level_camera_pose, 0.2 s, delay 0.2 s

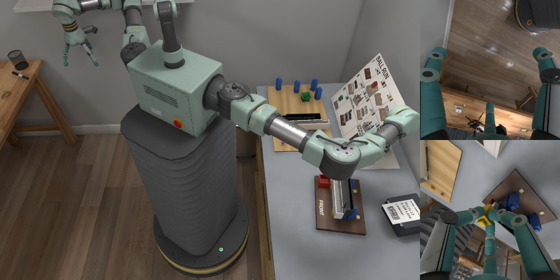R 461 995 726, -29 94 16, 1 17 -99, 12, tips 0 -19 146, 5 3 145, -16 10 146. L -641 890 1268, 0 100 0, 81 0 -58, 142, tips 0 82 147, 71 -41 147, -71 -41 147. Base. Camera 1170, -5 77 64, 100 7 0
R615749431471594516501517401012t500500500i500500500m500500500 L340723567500600500581500442142t500500500i500500500m500500500 B500500500

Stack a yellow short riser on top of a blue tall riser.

R617757418463593507528519406000t500512494i488493492m514488491
